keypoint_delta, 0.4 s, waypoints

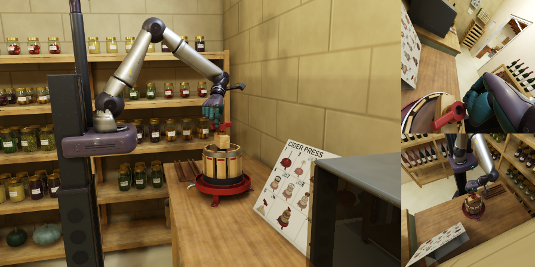R 57 206 1154, -5 99 -16, -32 -17 -93, 0, tips 21 44 80, 18 44 123, 6 44 75, -10 40 67, -22 39 59. Base. Camera 515, -1 20 98, 100 3 0

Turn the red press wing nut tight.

R510502564499499499499499499t500500500i500502501m500500500r500500500l500500500
